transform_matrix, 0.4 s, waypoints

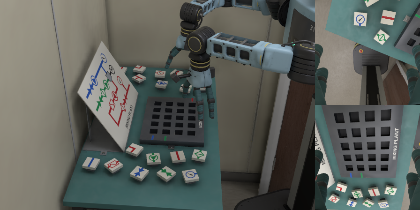R 432 -304 1020, 10 1 -99, -89 45 -9, 112, tips 19 -66 131, 19 66 131, -19 66 131, -19 -66 131. L 525 48 1082, 0 0 -100, 0 -100 0, 112, tips 19 66 131, 19 -66 131, -19 -66 131, -19 66 131. Base. Camera 983 1032 1808, -26 -79 -56, -95 32 -1
right matrix: -0.446 -0.889 0.103 0.432 -0.893 0.449 0.006 -0.304 -0.051 -0.089 -0.995 1.020; gripper: 0.112; thumb: 0.019 -0.066 0.131; index: 0.019 0.066 0.131; middle: -0.019 0.066 0.131; ring: -0.019 -0.066 0.131
left matrix: 1.000 0.000 -0.001 0.525 0.000 -1.000 0.002 0.048 -0.001 -0.002 -1.000 1.082; gripper: 0.112; thumb: 0.019 0.066 0.131; index: 0.019 -0.066 0.131; middle: -0.019 -0.066 0.131; ring: -0.019 0.066 0.131
base: 0.000 0.000 0.000

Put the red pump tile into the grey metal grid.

right matrix: -0.168 -0.979 0.115 0.439 -0.974 0.182 0.132 -0.312 -0.151 -0.090 -0.985 0.985
left matrix: 1.000 0.000 -0.001 0.526 0.000 -1.000 0.001 0.048 -0.001 -0.001 -1.000 1.082
